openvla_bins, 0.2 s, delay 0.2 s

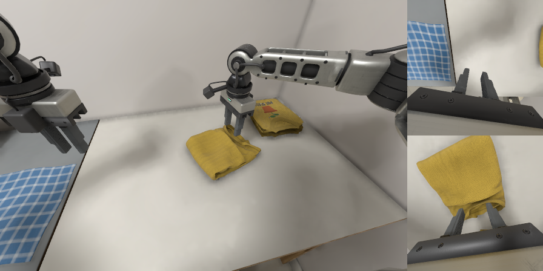R 95 -29 529, 0 73 68, -40 -62 67, 50. L -278 23 340, 0 74 68, 100 0 0, 28. Base. Head -12 43. Camera 1230, 0 -73 -68

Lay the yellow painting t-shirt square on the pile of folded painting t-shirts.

123 126 121 128 147 146 115 128 128 128 128 128 128 64 128 128 128 128 128
